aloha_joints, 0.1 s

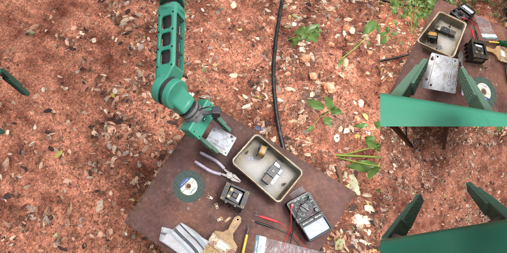R joints 14 -64 35 146 141 135 -116, 214 -240 295, 24 14 -96, 82 -55 12, 104. L joints -18 -41 30 95 -25 -75 -85, 391 275 89, 55 50 -67, 67 -74 0, 70. Torso joints 34. Base. Camera 597 112 943, -31 9 -95, 29 96 0
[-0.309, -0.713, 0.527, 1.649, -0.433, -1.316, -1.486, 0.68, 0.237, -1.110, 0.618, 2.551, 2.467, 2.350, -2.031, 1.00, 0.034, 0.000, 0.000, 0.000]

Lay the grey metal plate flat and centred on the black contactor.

[-0.279, -0.548, 0.536, 1.511, -0.409, -1.358, -1.489, 0.63, 0.236, -1.110, 0.617, 2.551, 2.468, 2.350, -2.030, 1.00, 0.034, 0.000, 0.000, 0.000]
